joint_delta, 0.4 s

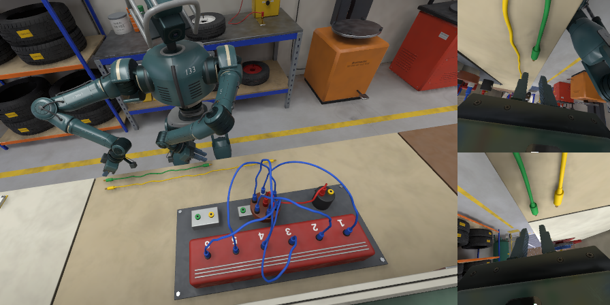R joints 88 72 -131 134 -137 103 -18, 261 -429 67, 1 -70 -71, 100 2 -1, 23. L joints 87 -12 -120 100 -82 103 22, 257 46 68, 1 71 -71, -100 1 0, 23. Torso joints 413. Base. Camera 899 148 832, -65 2 -76, 12 99 -8

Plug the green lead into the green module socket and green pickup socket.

R500499500499501500500500 L500501500500500500499500 B499490500
